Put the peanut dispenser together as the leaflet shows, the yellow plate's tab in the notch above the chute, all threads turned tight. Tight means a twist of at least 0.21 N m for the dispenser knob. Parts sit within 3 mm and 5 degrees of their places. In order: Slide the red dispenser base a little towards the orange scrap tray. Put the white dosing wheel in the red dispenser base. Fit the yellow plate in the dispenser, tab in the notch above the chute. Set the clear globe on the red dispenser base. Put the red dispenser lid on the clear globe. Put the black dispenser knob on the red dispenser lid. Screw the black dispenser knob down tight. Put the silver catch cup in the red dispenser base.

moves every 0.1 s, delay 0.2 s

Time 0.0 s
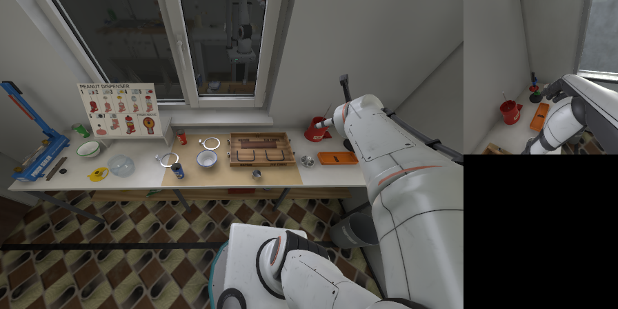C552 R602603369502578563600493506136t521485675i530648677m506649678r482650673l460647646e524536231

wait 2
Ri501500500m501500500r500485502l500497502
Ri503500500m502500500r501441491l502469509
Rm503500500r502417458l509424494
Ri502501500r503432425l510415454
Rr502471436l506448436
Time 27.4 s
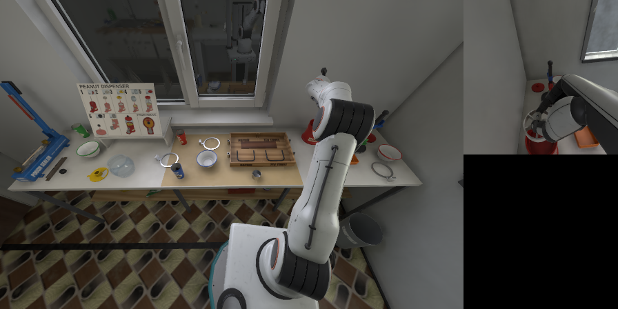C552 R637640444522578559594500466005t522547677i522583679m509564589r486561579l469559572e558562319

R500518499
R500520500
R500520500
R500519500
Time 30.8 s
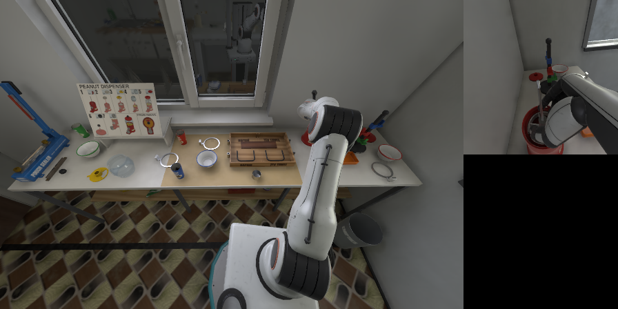C552 R637666442522578559594500466023t521535677i522597678m508562606r486557594l470555585e560569324

R494469479499502500500t500496500i500505500
R495470473500504500500
R495474465500507500500
R496479457500511500500
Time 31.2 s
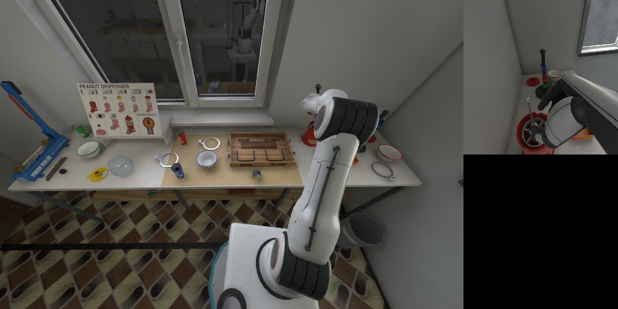C552 R634652434523577559594499465026t521533677i522599678m508562606r486557594l470555585e557559316

R496486454500513500500
R497491452500513500500
R499496450500514500500
R500499450500514500500i499500500m501500500
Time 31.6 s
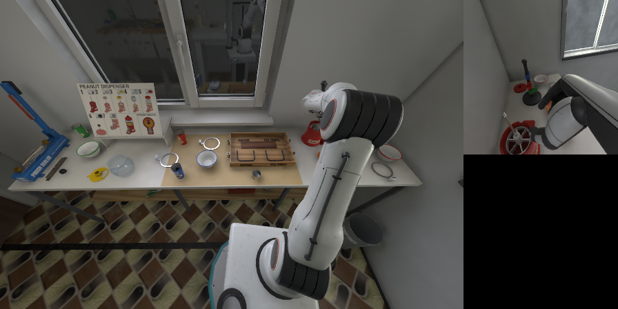C552 R633644420530577557589500454029t521531677i522602678m508562606r486557594l470555585e553549306

R501505450500515500500
R502508450500515499500
R503512452499515500500
R503514453499515500500
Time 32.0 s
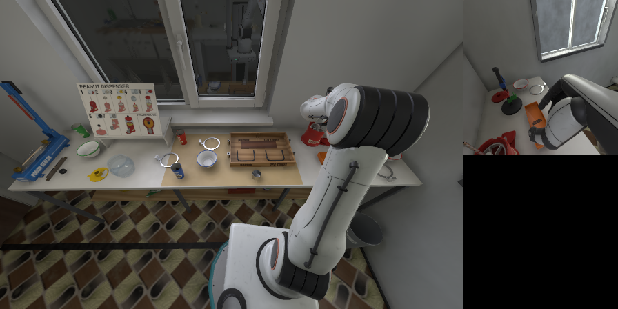C552 R633643396542576550576501435030t521531677i522602678m509562606r486557594l470555585e550543298

R504518453499515500500
R504520455499515500500
R504521458499515501500
R504521463499514501500
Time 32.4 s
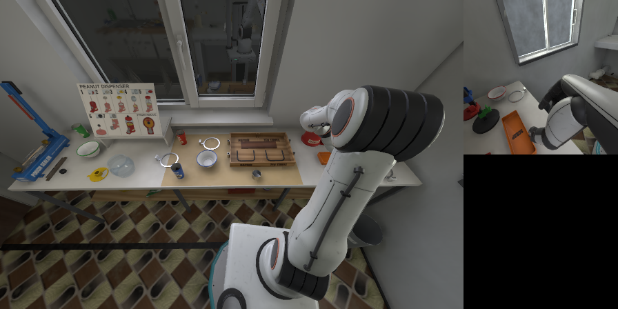C552 R635649375552575541561501421030t521531677i522602678m509562606r486557594l470555585e550542295

R504517471498511501500
R502512481499507501500
R501505490499504500500
hold
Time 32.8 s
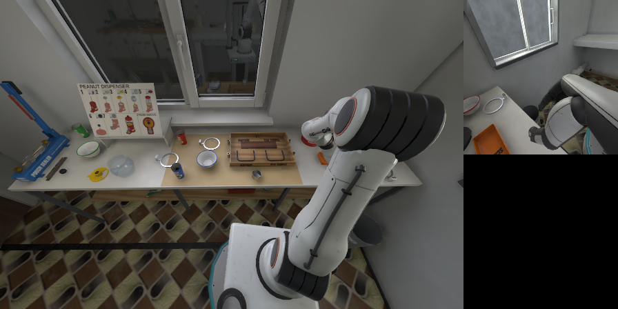C552 R637657359558576530545500411030t521531677i522602678m509562606r486557594l470555585e552543296

hold
hold
hold
B500502500
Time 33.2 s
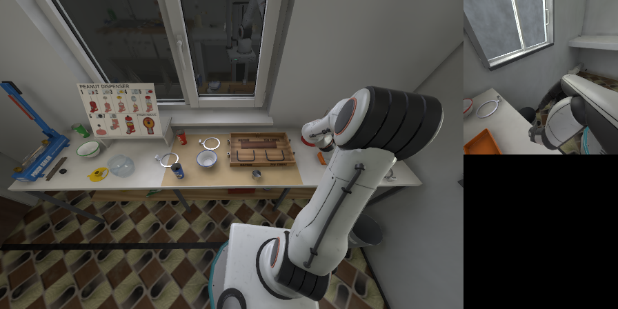C552 R637659357559576527542500409030t521531677i522602678m509562606r486557594l470555585e553543297

B500505500
B500509501
B499513501
B499516501
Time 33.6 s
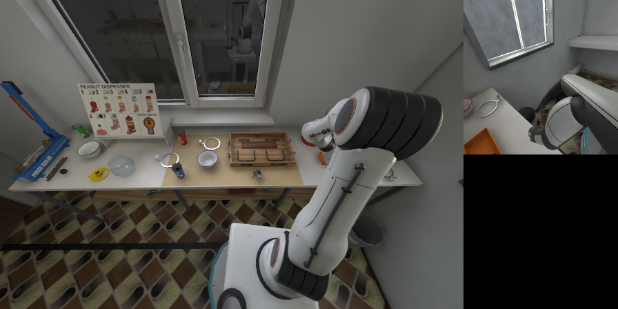C552 R637659357559576527542500409030t521531677i522602678m509562606r486557594l470555585e553543297

B499519501
B500523501
B500527501
B499530502
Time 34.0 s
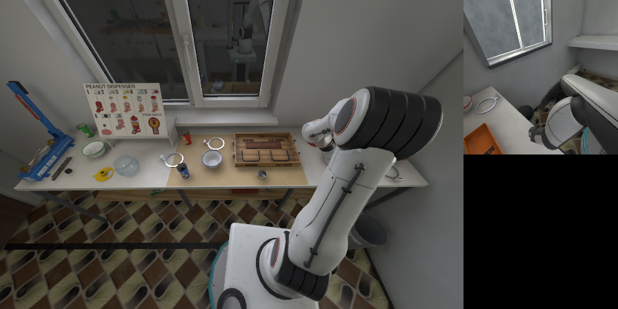C552 R637659357559576527542500409030t521531677i522602678m509562606r486557594l470555585e554543297

B498533502
B499536502
B499540503
B499543503
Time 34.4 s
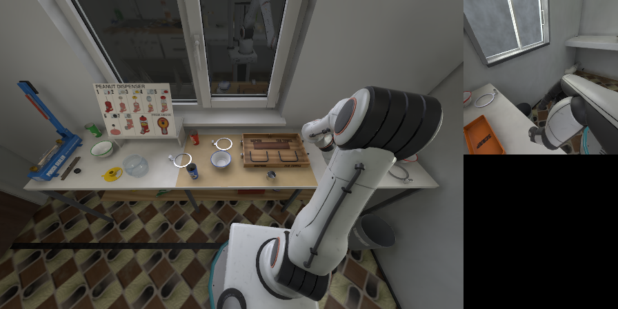C552 R637659357559576527542500409030t521531677i522602678m509562606r486557594l470555585e555543297

B498545503
B498549503
B498551503
B498554503
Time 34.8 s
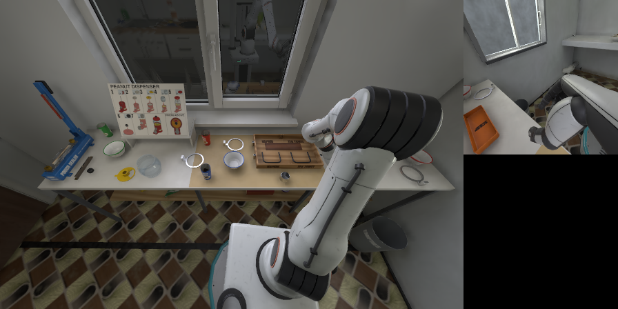C552 R637659357559576527542500409030t521531677i522602678m509562606r486557594l470555585e556543297

B498556503
B498558503
R500500499 B498561504
B498563504
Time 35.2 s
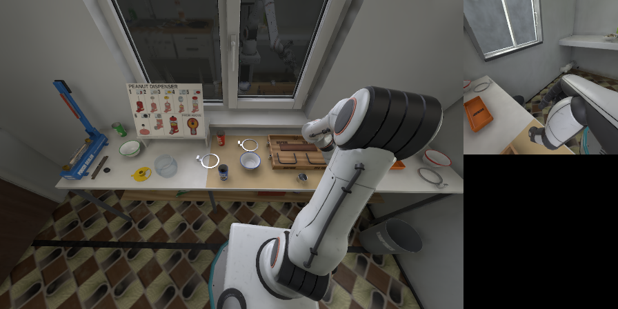C552 R637659357559576527542500409030t521531677i522602678m509562606r486557594l470555585e553543297

B498566504
B498567504
B498568504
B497571504
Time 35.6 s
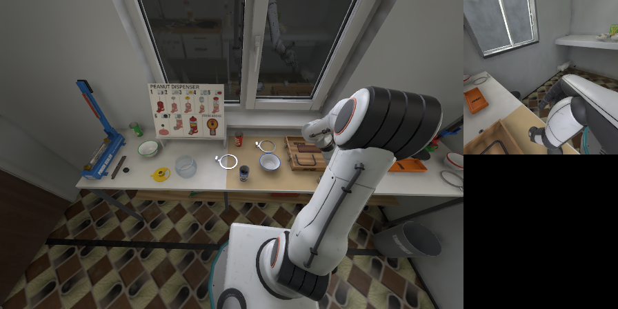C552 R637659357559576527542500409030t521531677i522602678m509562606r486557594l470555585e557543297

B497571504
B498571504
B498574505
B497576505
